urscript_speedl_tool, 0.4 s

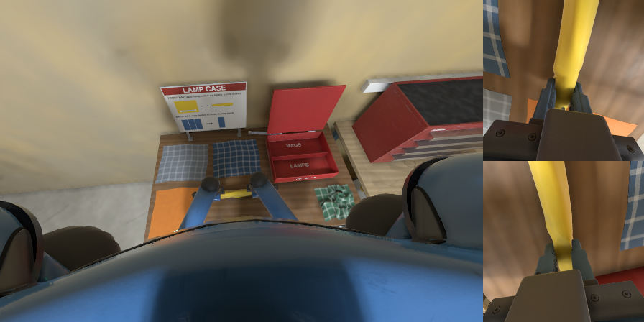R 71 858 253, -1 100 9, -10 -9 99, 25. L -128 858 234, 0 100 9, 10 9 -99, 25. Base. Head -6 63. Camera 920, 0 89 46, 100 0 0

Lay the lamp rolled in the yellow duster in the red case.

speedl(in_tool([-0.031, 0.039, -0.095, 0.00, 0.00, 0.00]), a=5) # right
rq_move(208) # right
speedl(in_tool([0.035, -0.036, -0.094, 0.00, 0.00, 0.00]), a=5) # left
rq_move(209) # left
set_base([0.000, 0.000, 0.000])
set_head([0.00, 0.00])
